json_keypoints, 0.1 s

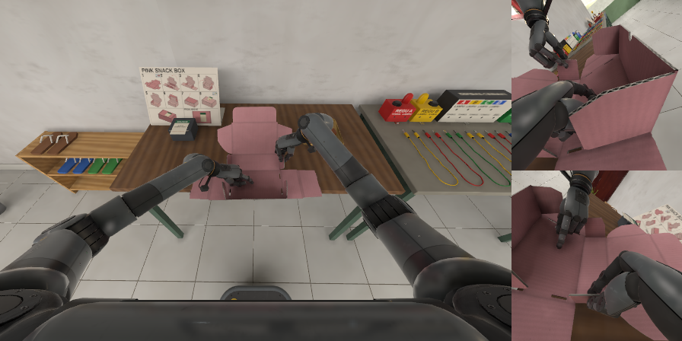R 644 -119 858, 0 0 -100, 32 95 0, 0, tips 16 36 124, 24 51 125, 6 44 75, -13 41 66. L 557 81 780, 5 -17 -98, -29 94 -18, 0, tips 35 -77 95, 30 -110 121, 6 -40 65, -13 -38 59. Base. Head 0 52. Camera 121 1 1425, 63 0 -78, 0 -100 0
{"right": {"points": [644.2, -119.1, 977.8, 640.5, -128.5, 857.8, 646.9, -109.6, 857.8], "thumb": [16.5, 35.9, 124.3], "index": [23.8, 51.5, 125.3], "middle": [5.6, 43.6, 74.6], "ring": [-13.1, 40.6, 66.3]}, "left": {"points": [550.4, 101.4, 897.7, 553.6, 90.5, 777.8, 559.5, 71.7, 781.4], "thumb": [35.2, -77.5, 94.7], "index": [29.5, -110.1, 120.6], "middle": [5.6, -40.1, 64.8], "ring": [-13.0, -37.6, 58.9]}, "base": [0.0, 0.0, 0.000], "head": [0.000, 0.899]}

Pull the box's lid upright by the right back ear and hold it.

{"right": {"points": [647.4, -119.6, 975.1, 643.3, -129.0, 855.1, 649.7, -110.1, 855.1], "thumb": [18.4, 46.9, 119.3], "index": [22.8, 37.5, 119.3], "middle": [5.6, 43.6, 72.6], "ring": [-13.2, 40.6, 64.3]}, "left": {"points": [551.3, 96.0, 880.7, 551.9, 93.3, 760.3, 557.9, 74.3, 762.5], "thumb": [35.1, -77.5, 94.6], "index": [28.5, -95.2, 124.8], "middle": [5.6, -40.1, 64.7], "ring": [-12.8, -37.7, 58.9]}}
